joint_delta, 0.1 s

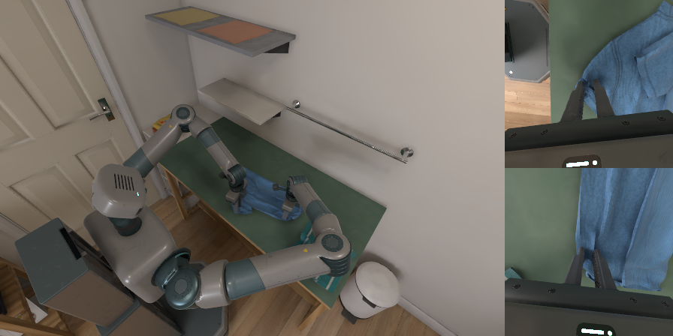R joints 107 42 -114 101 -77 73 -51, 611 -236 15, -2 7 -100, 96 27 0, 19. L joints 111 10 -114 112 -76 64 21, 481 -28 15, -1 0 -100, 96 27 0, 20. Torso joints 537. Base. Camera 44 -499 995, 52 45 -73, 67 -75 2

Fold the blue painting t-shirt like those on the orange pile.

R499500500499500499499498 L499500498499497499499498 B500500500
